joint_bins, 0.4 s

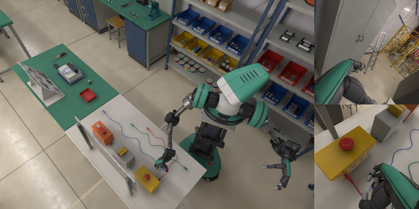R joints 29 29 -18 93 21 -100 116, 543 -291 91, 31 42 -85, -5 -89 -46, 15, tips 17 26 106, 17 68 108, 6 44 73, -10 40 64, -21 39 58. L joints 29 50 19 129 59 -84 93, 477 290 491, 57 -72 -41, -76 -65 9, 96, tips 15 12 123, 21 -106 124, 4 -106 125, -13 -107 122, -28 -104 102. Torso joints 317. Base. Camera 1002 -229 1566, -56 -18 -81, -36 93 5

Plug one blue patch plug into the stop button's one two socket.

102 158 117 162 124 167 78 40 128 128 128 128 128 128 128 128 128 128 128 129 128 128 129 128 128 128 128 128 128 128 255 128 128 128 128 128 128 128 128 128 128 128 128 128 128 128 128 128 128 128
